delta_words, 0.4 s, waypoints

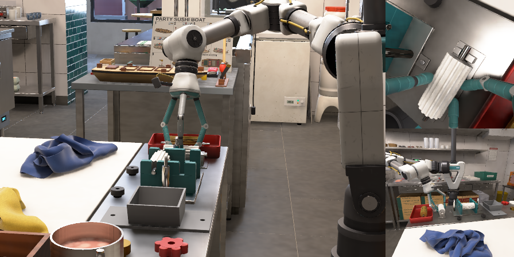R -20 429 1568, -4 93 -37, 9 37 92, 38, tips 0 -33 198, 15 15 196, -15 15 197. Base. Camera 1309, 0 23 97, 100 -2 0

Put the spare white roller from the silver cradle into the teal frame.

R up 26 close 15t500524495i495481496m506480495 B500500500
